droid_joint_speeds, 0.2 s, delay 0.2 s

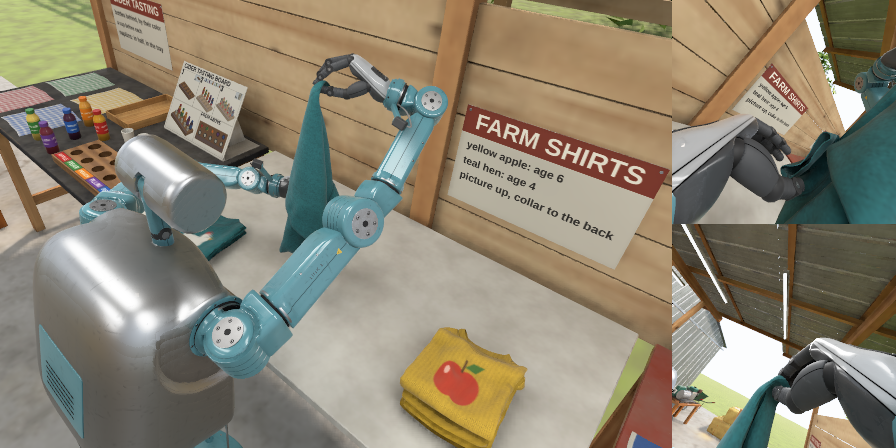R joints 126 6 -30 21 146 -96 -36, 503 -59 571, -51 77 -39, -3 44 90, 0, tips 15 43 122, 21 56 125, 5 55 124. L joints 95 42 -80 108 124 -5 44, 546 -33 259, -26 -97 -4, -96 26 -9, 38, tips 15 -20 124, 21 -73 125, 4 -73 125. Torso joints 166. Base. Camera -168 -683 906, 61 52 -60, 67 -74 4

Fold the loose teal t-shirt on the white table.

[0.00, 0.00, 0.00, 0.01, 0.00, 0.00, 0.00, 1.00, 0.000, 0.000, 0.000, 0.000, 0.000, 0.000, 0.000, 0.000, 0.000, 0.18, -0.08, -0.22, 0.01, 0.03, 0.17, 0.06, 0.62, 0.000, 0.000, 0.000, 0.000, 0.000, 0.000, 0.000, 0.000, 0.000, 0.000, 0.000, 0.000, 0.00]
